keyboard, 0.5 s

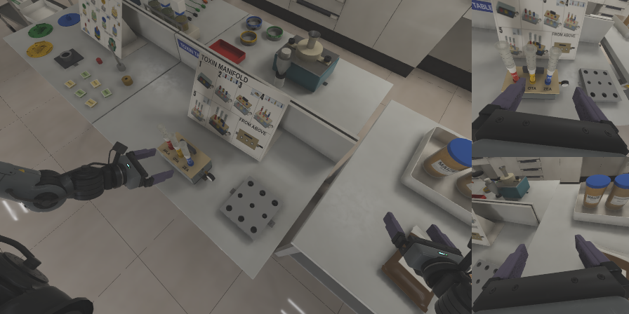R 441 557 92, 24 58 78, 96 0 -30, 94. L -244 624 298, 61 58 54, 66 0 -75, 94. Base. Head 29 63. Camera 837, 0 89 46, 100 0 0

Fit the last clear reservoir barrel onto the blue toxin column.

L> a6 r2 s5
